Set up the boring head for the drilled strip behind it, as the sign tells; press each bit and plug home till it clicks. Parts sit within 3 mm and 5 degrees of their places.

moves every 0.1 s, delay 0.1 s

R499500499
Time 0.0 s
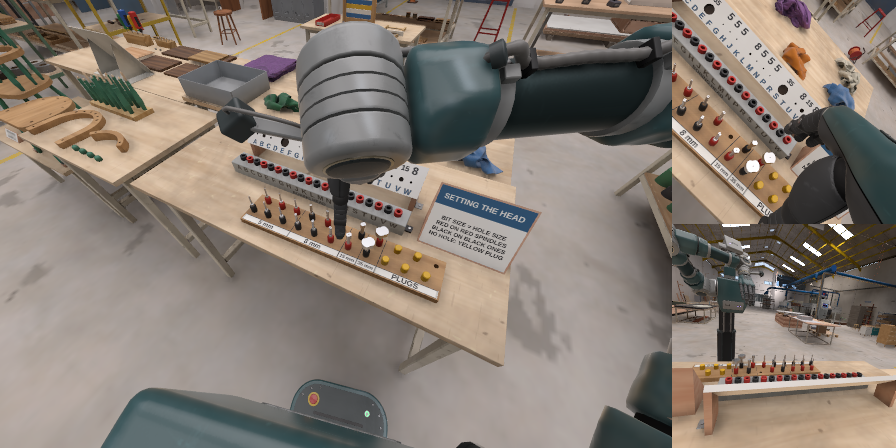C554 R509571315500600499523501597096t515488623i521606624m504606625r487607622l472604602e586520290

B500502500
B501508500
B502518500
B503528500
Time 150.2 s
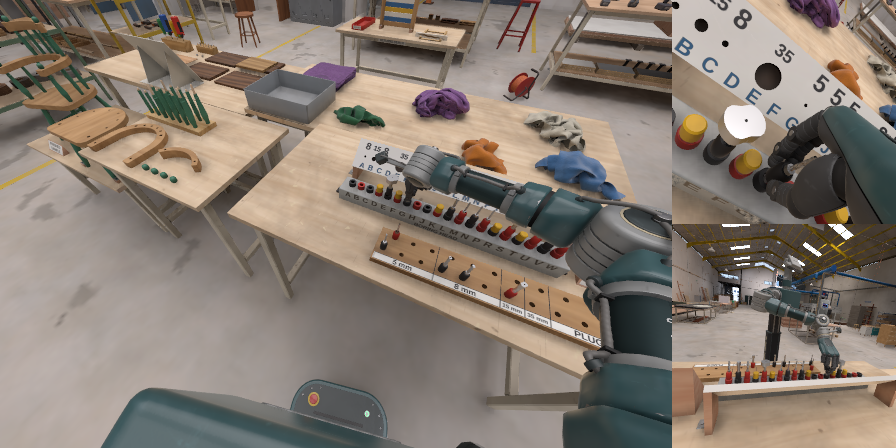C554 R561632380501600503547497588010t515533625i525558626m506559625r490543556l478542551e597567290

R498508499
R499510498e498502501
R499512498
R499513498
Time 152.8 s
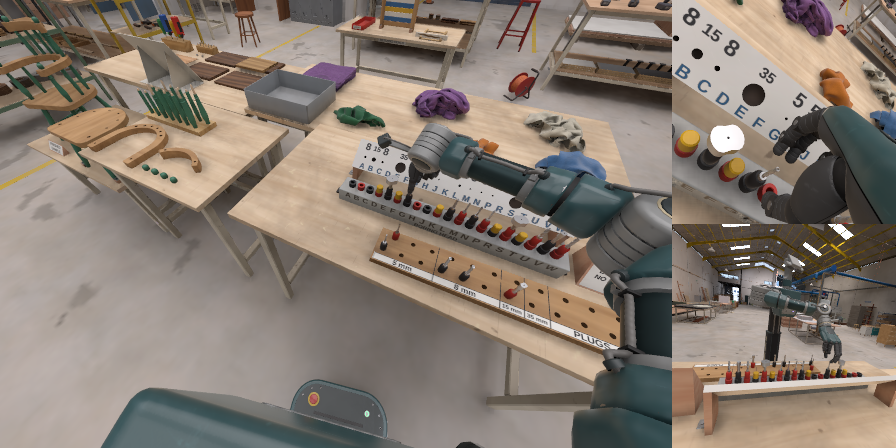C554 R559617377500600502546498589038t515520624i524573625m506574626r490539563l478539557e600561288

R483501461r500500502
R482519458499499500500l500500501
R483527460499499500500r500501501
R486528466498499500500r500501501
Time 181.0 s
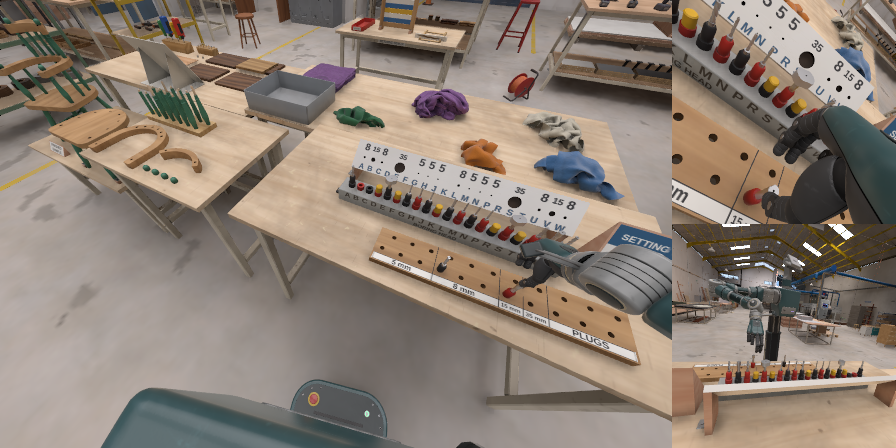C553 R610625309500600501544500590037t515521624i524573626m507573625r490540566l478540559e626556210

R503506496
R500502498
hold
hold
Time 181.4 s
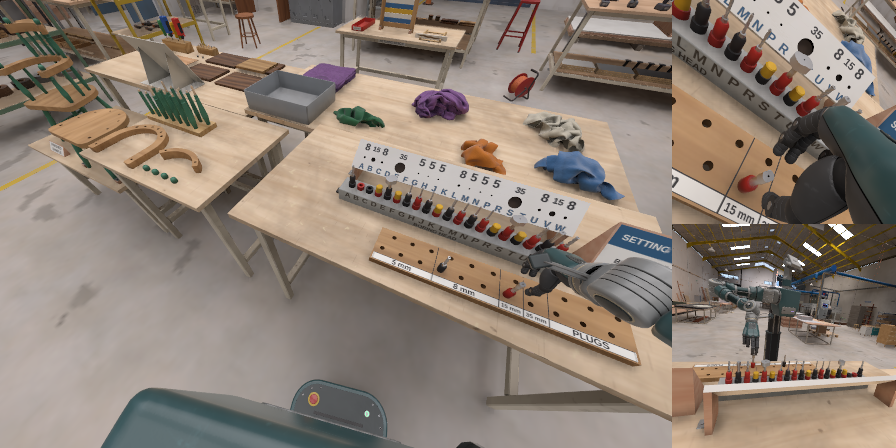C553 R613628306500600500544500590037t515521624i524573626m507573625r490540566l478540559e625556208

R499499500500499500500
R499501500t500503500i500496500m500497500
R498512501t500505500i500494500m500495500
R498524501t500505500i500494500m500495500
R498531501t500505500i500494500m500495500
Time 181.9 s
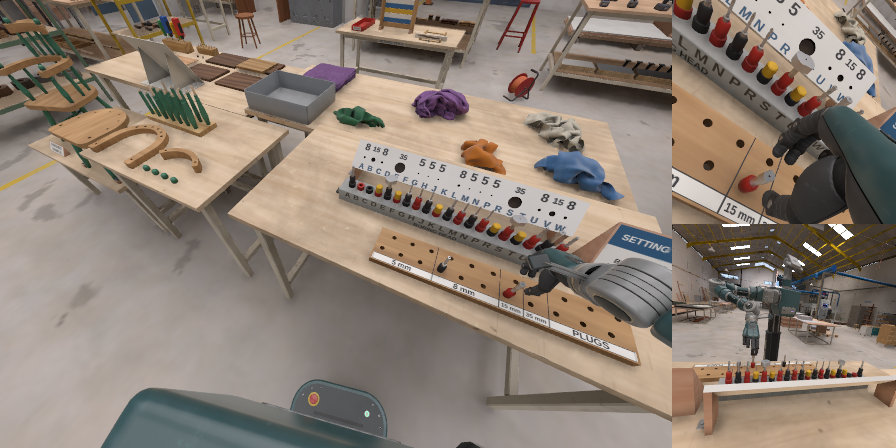C553 R613630307500600500544500590032t515523624i524569626m507570625r490540566l478540559e625556208

R498532500t500504500i500494500m500495500
R498528500t500504500i500494500m500495500
R498522500t500504500i500494500m500494500
R499513500500500499500t500505500i500494500m500494500
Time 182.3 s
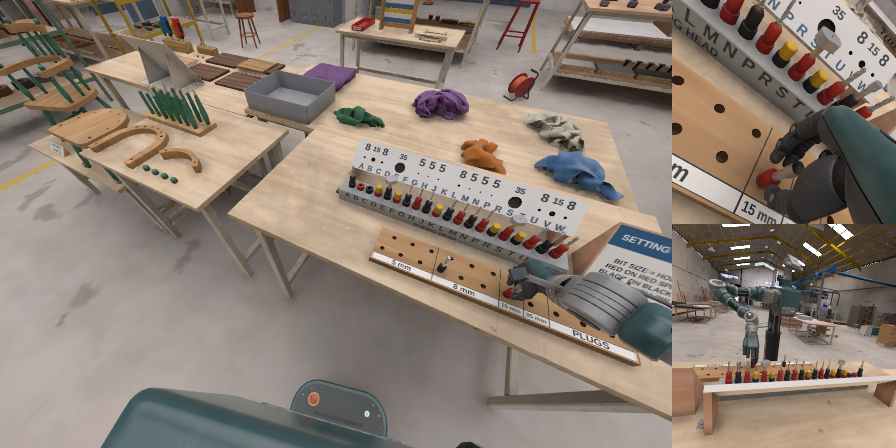C553 R612643307499600500544500590020t515528624i524562626m507564626r490540566l478540559e626558213

R499507499t500500499i500494500m500494500
R499503499t500499500i500493500m500500499
Rt500507498i499497498m500497498
Rt501516496i498495497m499494497r500500498l501500498
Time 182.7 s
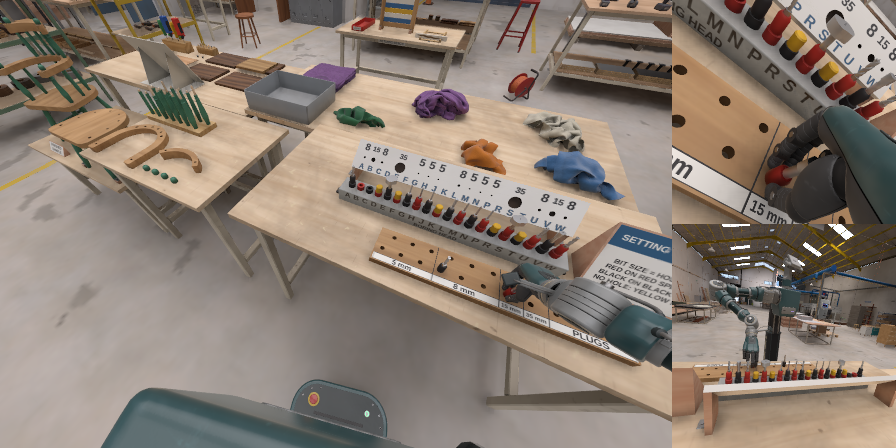C553 R612647307500600500544500590014t515529624i525556626m507560626r490540566l478540559e627559215

Rt502522493i498494496m499491496r500500497
Rt502516495m499492497l501501497
Rr500500497
Rt501514496r500500497l500500498
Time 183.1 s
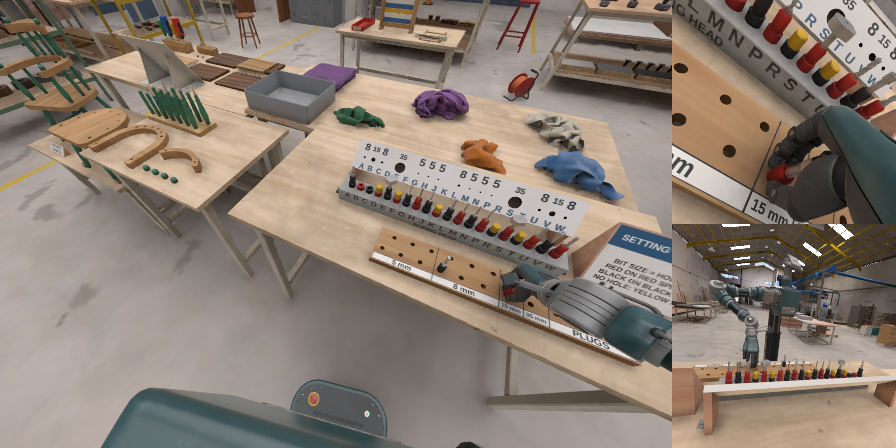C553 R612647307500600500544500590011t515532624i524556625m506560625r490540563l479540557e627559215

Rl500500498
R499499499i498494498r500500497l500500498
R499496499
R499493499r500501497l500501498
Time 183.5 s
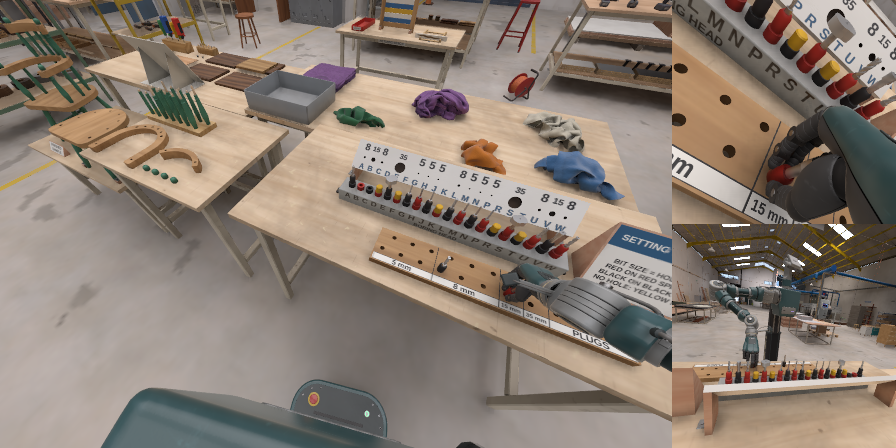C553 R612647307500600500544500590011t515532624i524556625m506560625r490540560l479540554e627559215

R499488499
R498484500
R494480504t500514496r500501498l500501498
R488478509
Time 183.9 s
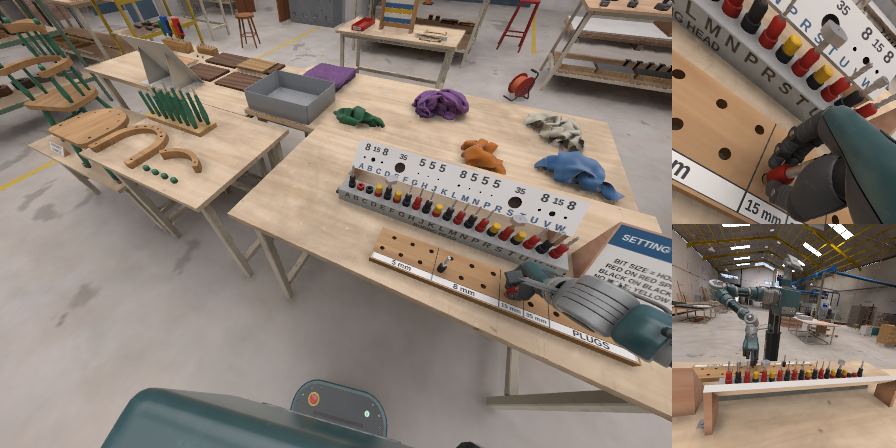C553 R612643307500600500544500590011t515532624i524556625m506560625r490541558l478541552e626558214

R478477517
R469478525t501517495i499492497m500491496r500502499
R462482531t501519494i498491497m500490496e502504541
R459485534500501500500t501521493i498490496m500489495
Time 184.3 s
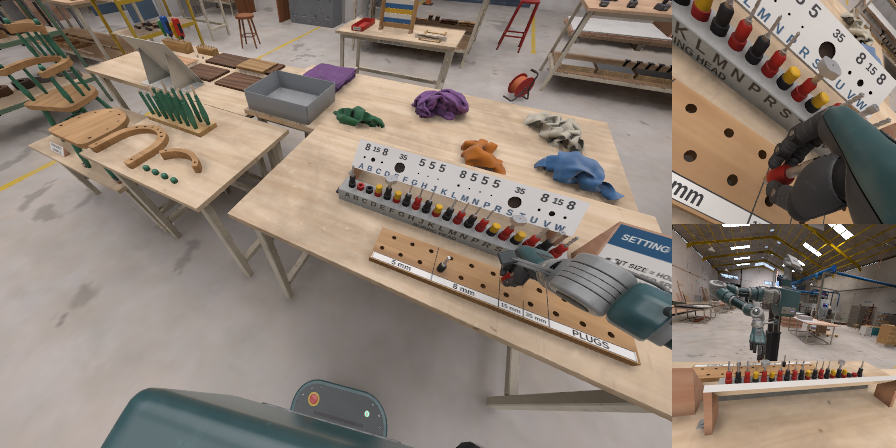C553 R605634314500600500544500590011t515532624i524556625m506560625r490542556l478542551e627559219

R458487536m500488495
R457490535
R457490535
R457490535e486501553
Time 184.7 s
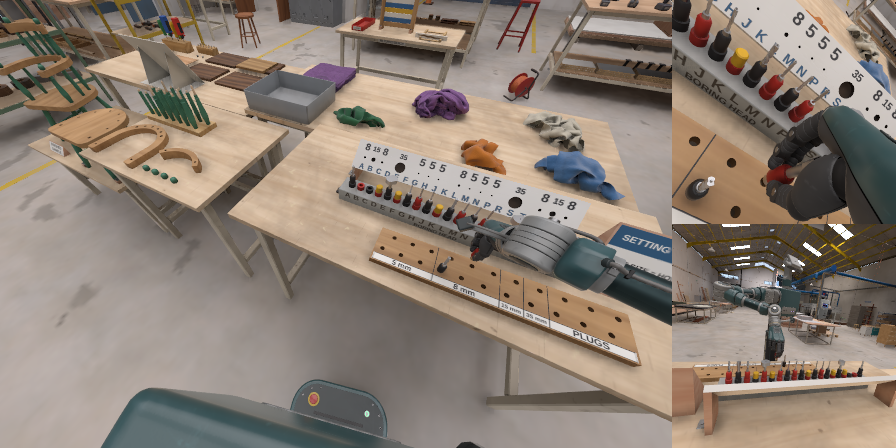C553 R591630326500600499544500590010t515532624i524555625m507560626r490543556l478542551e626561240

R457489535501500501500
R457489535
R457490535
R457490535e472499548
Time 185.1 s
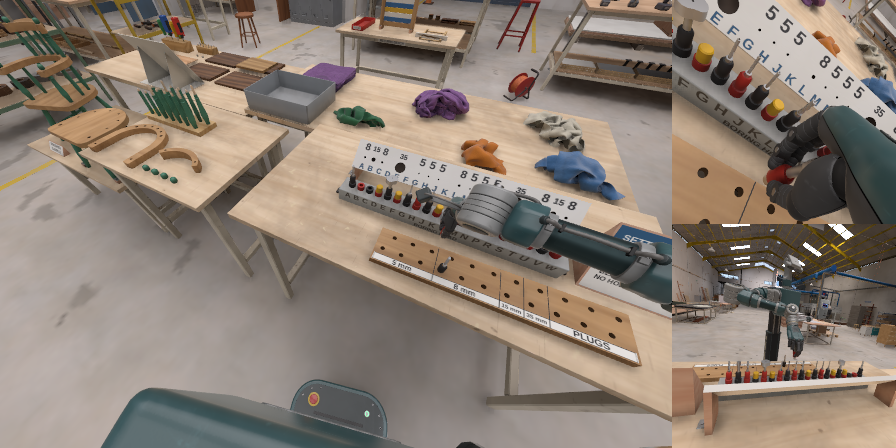C554 R572626343500600500544500590010t515532624i524555625m507560626r490543556l478542551e619562261

R458490535500501500500
R458489535
R457490534
R457490534
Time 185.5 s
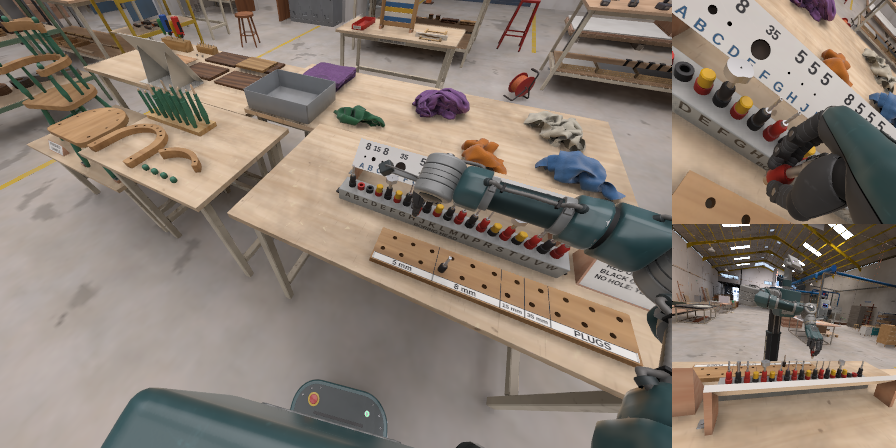C554 R556621357500600500545501589010t514532624i524555625m507560626r490543556l478542551e607562281

R458491534e461497534
R459491535e458496532
R460493537e453498531
R461498539500501500500e451502527
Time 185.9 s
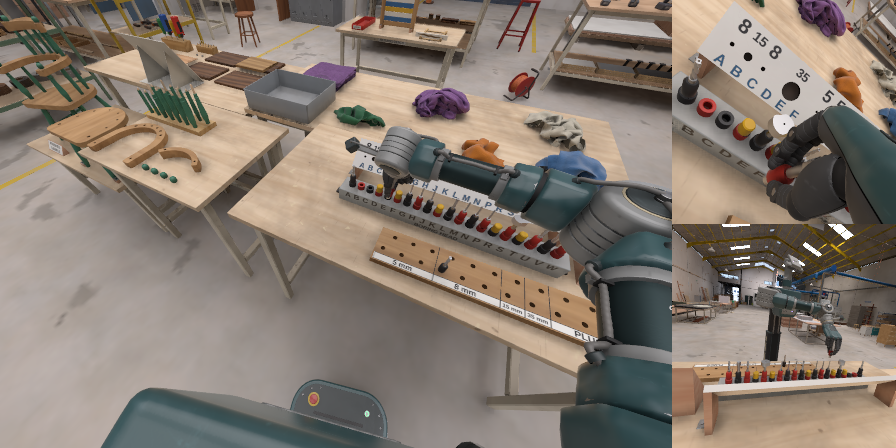C554 R539618372500600500545500589010t514532624i524555625m507560626r490543556l478542551e591561295

R467507541t503520493i498492497m499487494e449507524
R475515542e450511519
R487521536e459511513
R496523527e468514508
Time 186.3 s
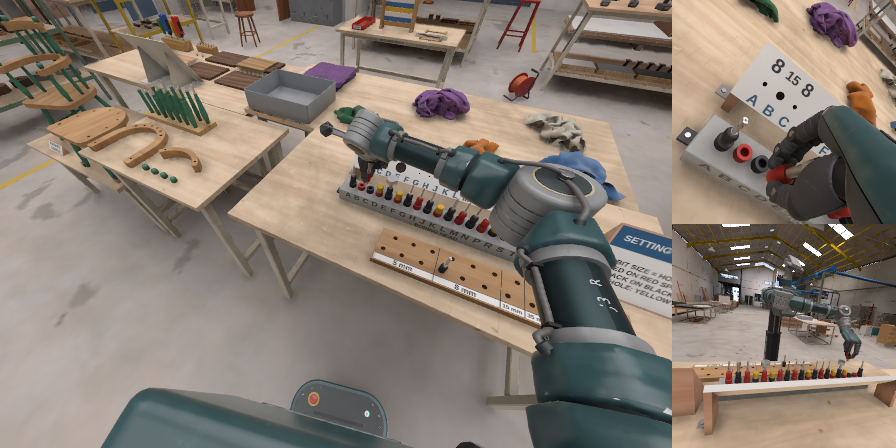C554 R526620389500600499546501589010t515532624i524555625m507560626r490543556l478542551e571563305

R502519517e480512504
R503513510
R503507504
R501502500501501500500
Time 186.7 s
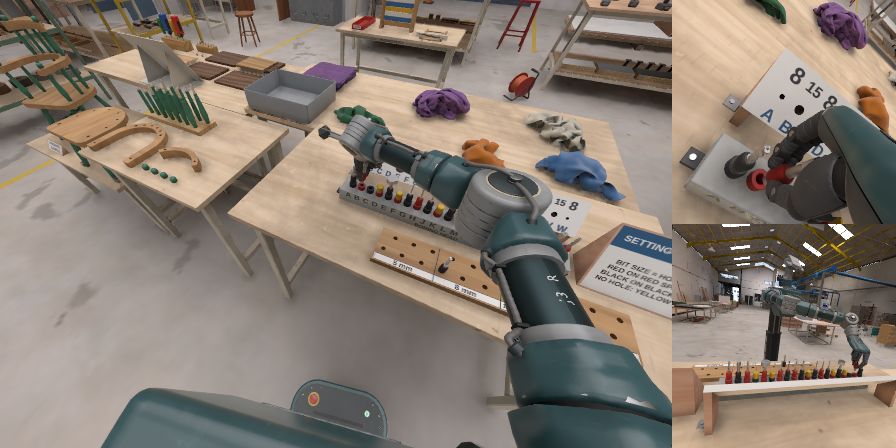C554 R526628398500600499546501589010t515532624i524556625m507560626r490543556l478542551e562567307

hold
hold
R499499499500500499500t502523491i498490496m498486493
R496501499499500496500t502525490i497489496
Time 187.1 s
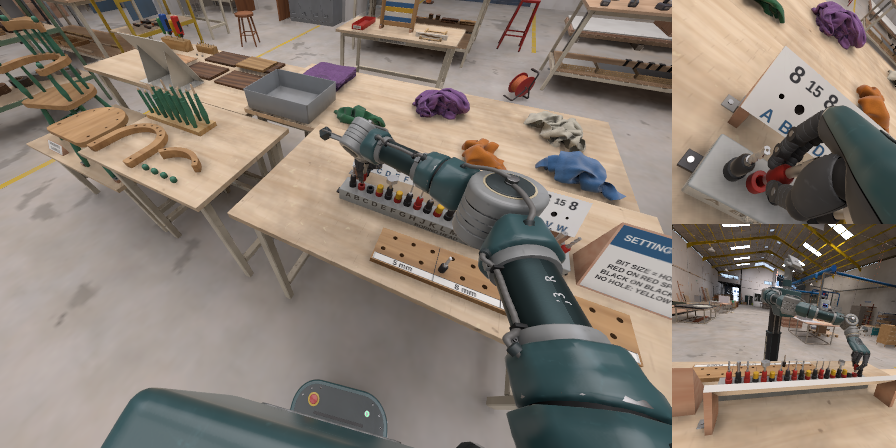C554 R526629398500600500547500588010t515532624i524556625m507560626r490543556l478542551e562567307

R494502500498500493500t503526490m498485493
R495503499499500494500
R497504499m500485492
R500505498t502525490i498488495
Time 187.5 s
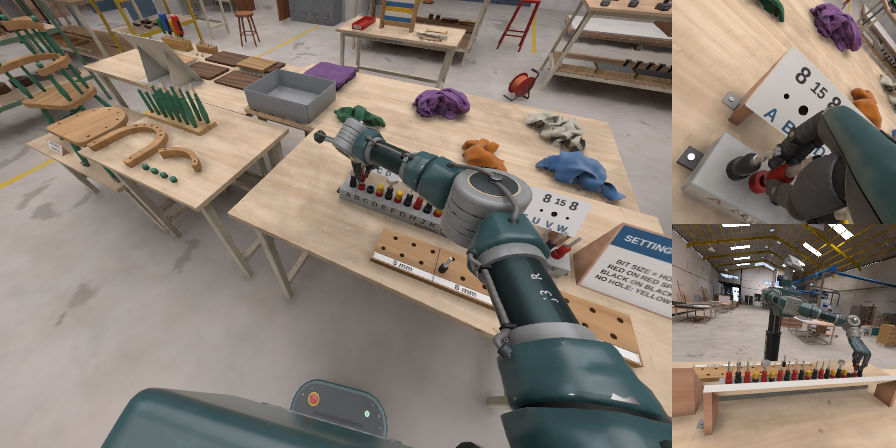C554 R525630399507600499547498588010t516533624i523556626m505559625r490543556l478542551e558567308

R500505499
R499505499
R498505499
R499506498
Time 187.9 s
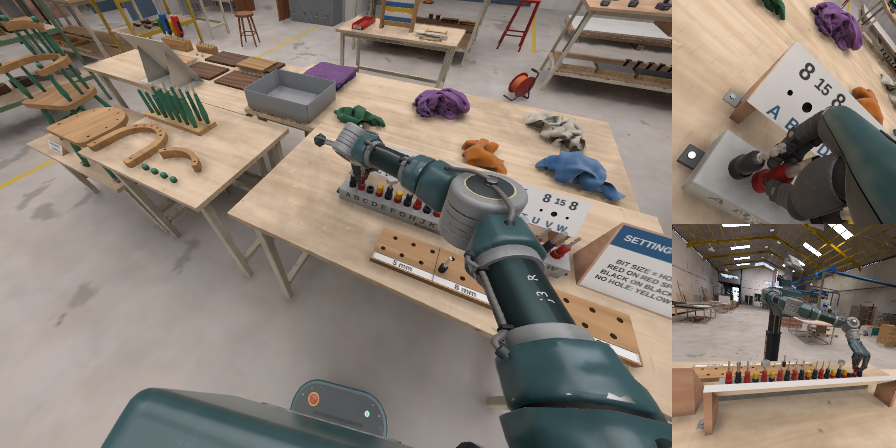C554 R525632399507600499547498588010t516533624i525555625m507560625r490543556l478542551e557569308

R500507498
R500508499
R499508499
R500509498
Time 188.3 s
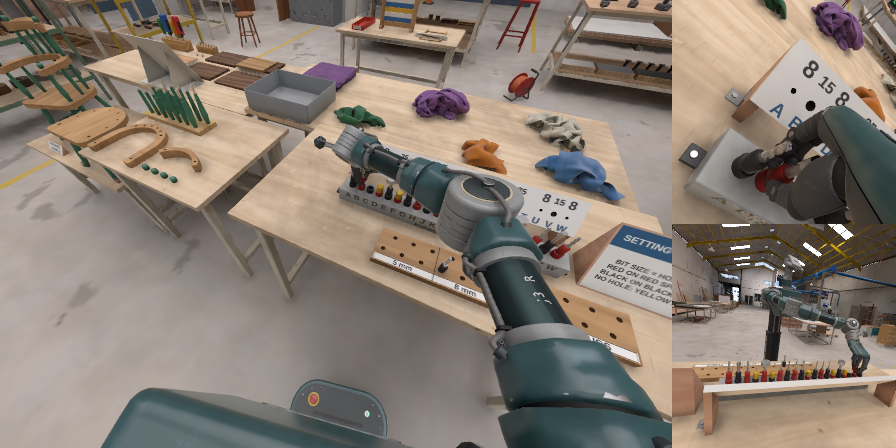C554 R525634399507600499547498588010t516533624i524555625m507559625r490543556l478542551e556570308

R500511498499500500500
R500513498i497490496m499487494
R500513498
R499510498
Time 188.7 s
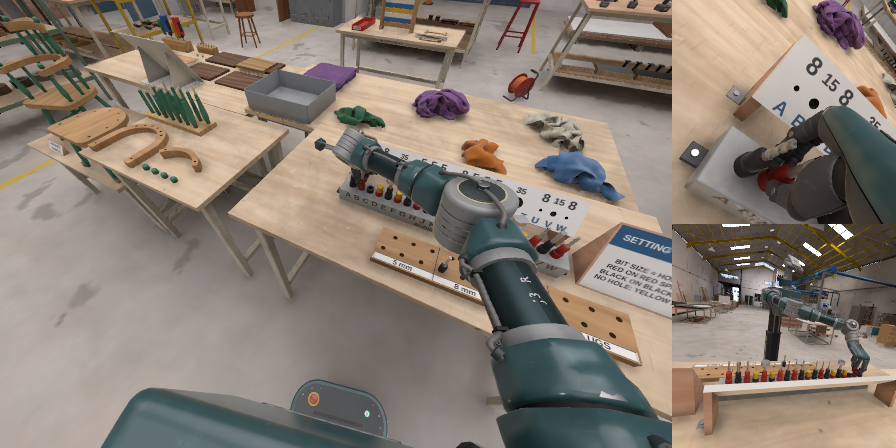C553 R525635400507600499547498588009t516532624i524554625m507559624r490543556l478542551e555571309

hold
hold
R499504498t500515495i499495498m499492497
R499499499t500501500i500499500m500499500
R499499499t500499500i500501500m500501500
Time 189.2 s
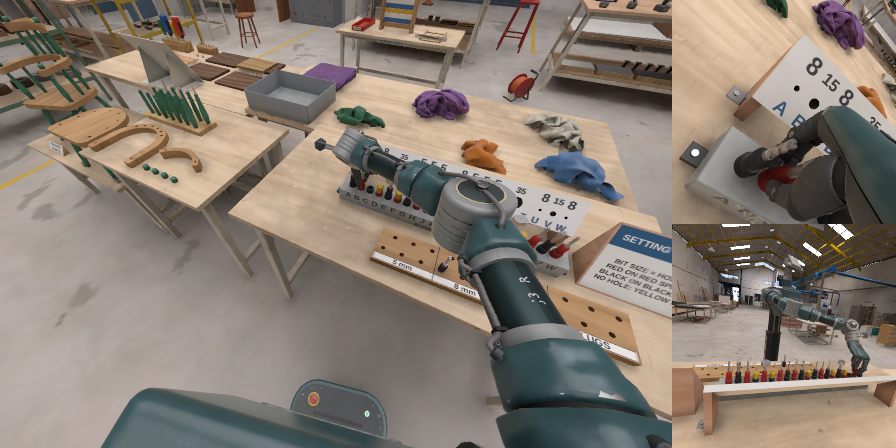C553 R525635400507600499546498589010t516532624i524555625m507559624r490543556l478542551e555571309

R499498498t500499500i500502500m500502500
R499497498t500499500i500503500m500502500
R499494498t500498500i500503500m500502500
R499488498t500493500i500511500m500508500r500499502l500499501
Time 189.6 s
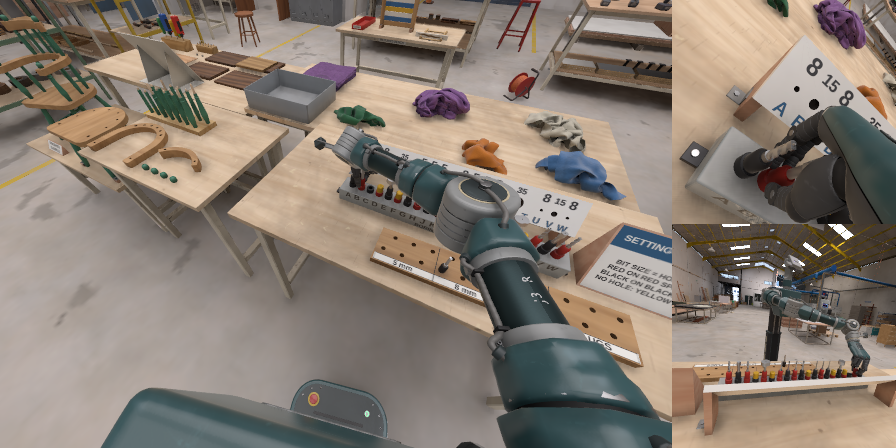C554 R525635399507600498547498588015t515530625i524557625m506562625r490543556l478542551e555571308

R500481498t500490499i500515500m500511500r500498506l501498505
R501472497t500493499r500498504l500498504
R502465495t500497500r500497504l501498504
R506458488r500498504l500499504
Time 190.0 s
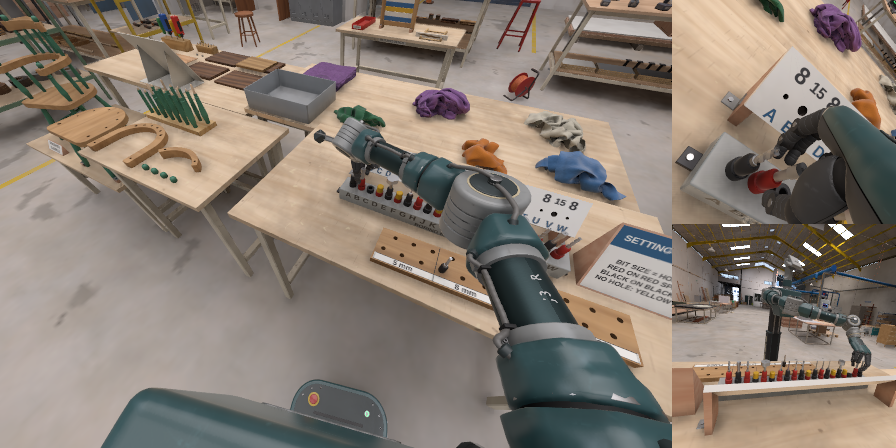C554 R525628399507600498547498588035t515521624i524571625m507572625r490541560l478540554e558567308

R513456480500499500500l501499504
R520465470l500500503
R526478462r500500502e547486485
R529492457499500499500e547494481
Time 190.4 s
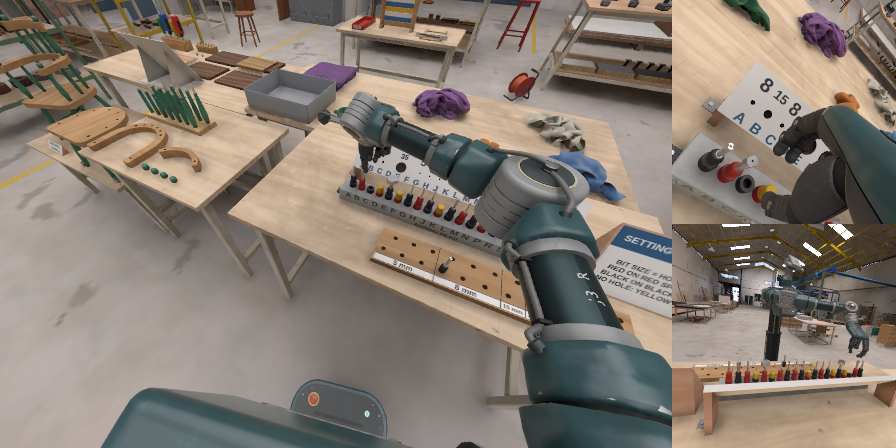C554 R530612391507600499546498589037t515521624i524573625m507573625r490539564l479539559e571560306

R530502456r500501501e545500478
R529510455r500501501e543506475
R529513456499499500500e541506473
R529514456e540505470
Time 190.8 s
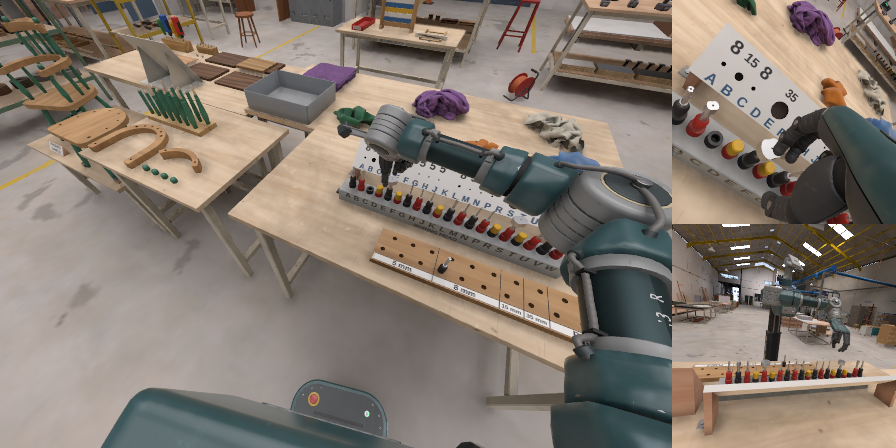C554 R542612374508600498546498589037t515521624i524573625m507573625r490540565l478539559e590560296

R529514456
R529513456
R529514456
R529514457499499499500
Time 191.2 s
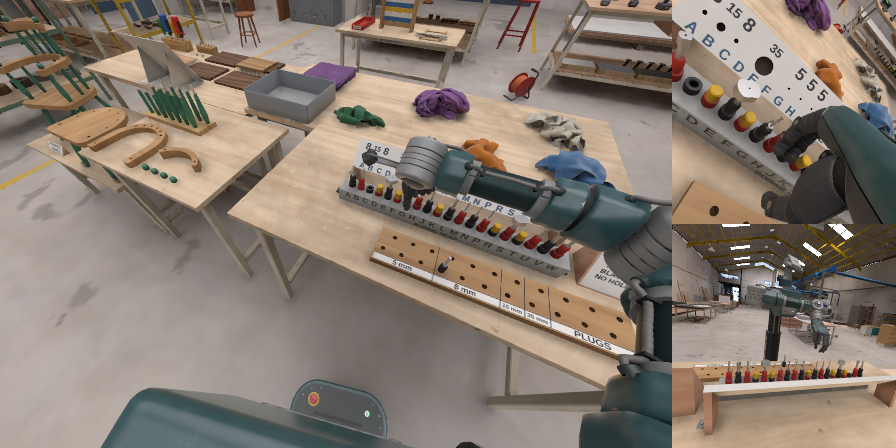C554 R554617356507600498545498589037t515521624i524573625m507573625r490540566l478539559e605561283

R528514457
R528513457e526501458
R528513458499500500500e524499456
R525512463
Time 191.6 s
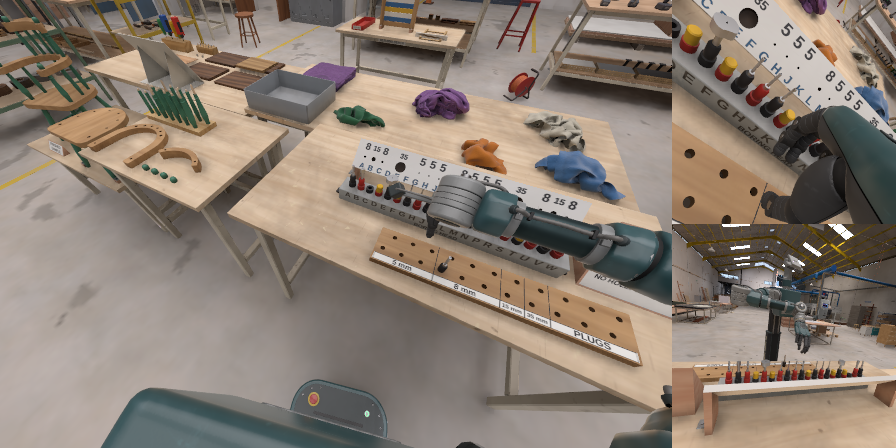C554 R566622339508600497544499590037t515521624i524573625m507573625r490540566l478539559e617563267

R520511470
R513508479
R507506487499499499500
R503503493
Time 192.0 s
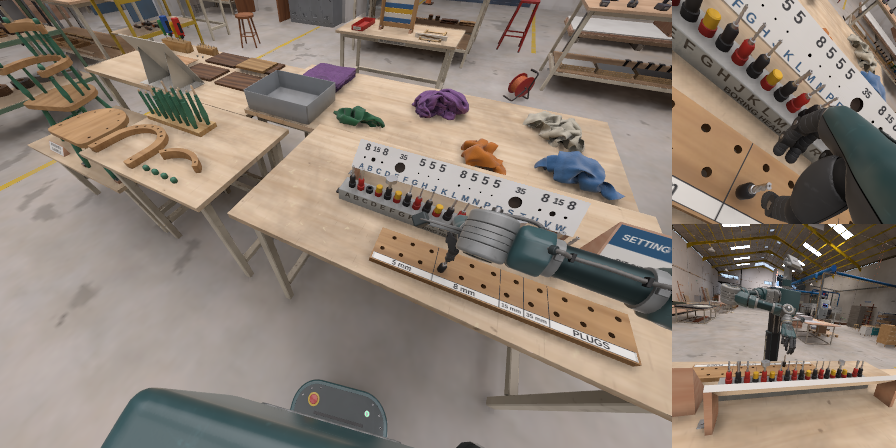C553 R574627326507600497544499590037t515521624i524573625m507573625r490540566l478539559e623563253

hold
hold
hold
R498512500t500505500i500496500m500496500
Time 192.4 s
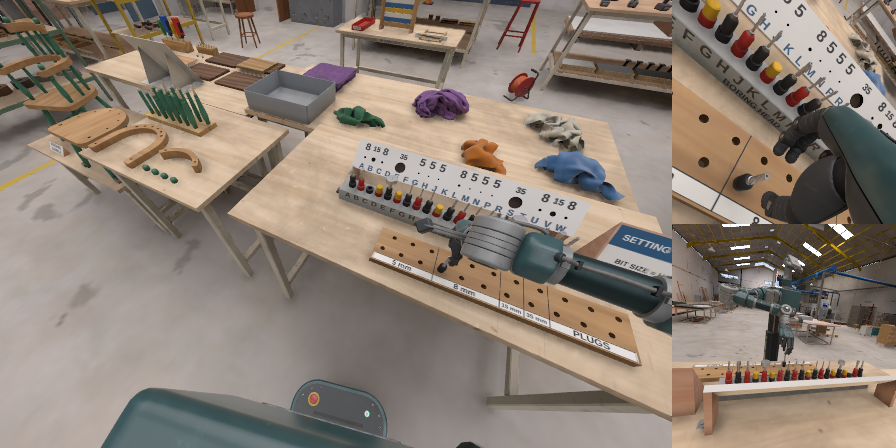C553 R575628324508600496543500590037t515521624i524573625m507573625r490540566l478539559e623563251

R498525500
R498534500t500505500i500496500m500496500
R499533500t500504500i500496500m500496500e497511504
R499528500t500504500i500496500m500496500
